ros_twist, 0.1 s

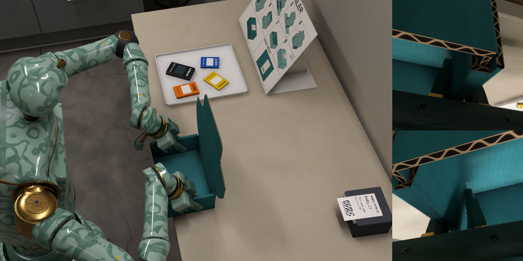R 533 -157 37, 53 3 -85, -1 100 3, 22. L 525 71 29, 53 1 -85, -2 100 0, 19. Base. Camera 387 -1004 1483, 11 61 -79, 98 -20 -2

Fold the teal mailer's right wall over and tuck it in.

right_twist: {linear: {x: 0.000, y: -0.002, z: -0.039}, angular: {x: 0.00, y: 0.00, z: 0.00}}
right_gripper: {position: 0.014}
left_twist: {linear: {x: 0.000, y: 0.000, z: 0.000}, angular: {x: 0.00, y: 0.00, z: 0.00}}
left_gripper: {position: 0.019}
cmd_vel: {linear: {x: 0.000, y: 0.000}, angular: {z: 0.00}}
